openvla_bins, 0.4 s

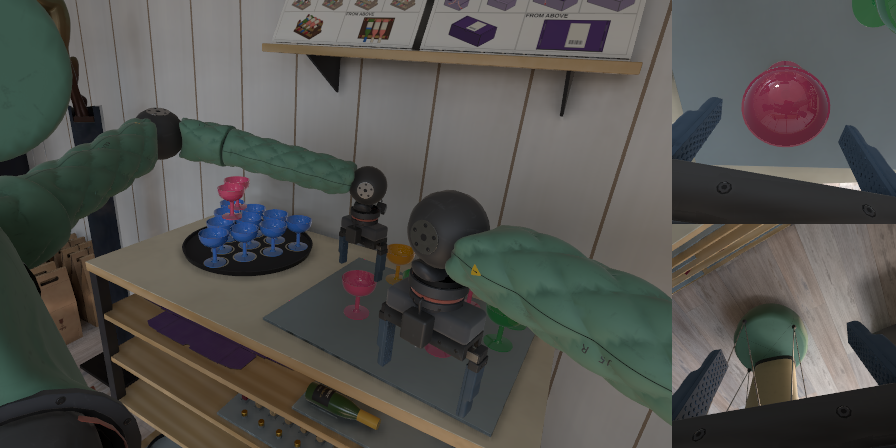R 111 200 540, -6 93 36, 72 30 -63, 110. L 59 105 1026, -6 93 37, 69 31 -66, 108. Base. Camera 611, 6 -93 -37

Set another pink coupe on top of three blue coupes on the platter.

128 128 128 128 128 128 255 129 129 128 128 128 128 250 128 128 128
